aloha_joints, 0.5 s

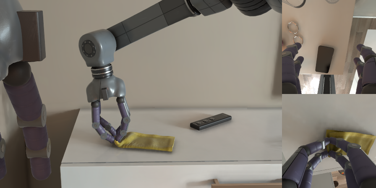R joints -64 120 10 45 -43 73 -35, 537 -735 33, -18 0 -98, -98 0 18, 0, tips 22 -5 176, 22 8 177, -22 7 177, -22 -11 177. L joints 102 24 -89 77 -81 98 -36, 617 -13 276, 0 0 -100, 0 -100 0, 151, tips 22 88 176, 22 -88 176, -22 -88 176, -22 88 176. Torso joints 560. Camera 513 211 444, -5 -95 -29, -100 5 1
[1.777, 0.412, -1.553, 1.336, -1.410, 1.712, -0.634, 1.00, 0.022, 0.088, 0.176, 0.022, -0.088, 0.176, -0.022, -0.088, 0.176, -0.022, 0.088, 0.176, -1.114, 2.088, 0.177, 0.792, -0.747, 1.273, -0.607, 0.00, 0.022, -0.005, 0.176, 0.022, 0.008, 0.177, -0.022, 0.007, 0.177, -0.022, -0.011, 0.177, 0.560]

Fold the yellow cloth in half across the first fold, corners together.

[1.776, 0.413, -1.553, 1.336, -1.410, 1.712, -0.634, 1.00, 0.022, 0.088, 0.176, 0.022, -0.088, 0.176, -0.022, -0.088, 0.176, -0.022, 0.088, 0.176, -1.100, 2.098, 0.172, 0.776, -0.733, 1.292, -0.536, 0.17, 0.022, -0.023, 0.175, 0.022, 0.022, 0.175, -0.022, 0.024, 0.176, -0.022, -0.024, 0.176, 0.561]
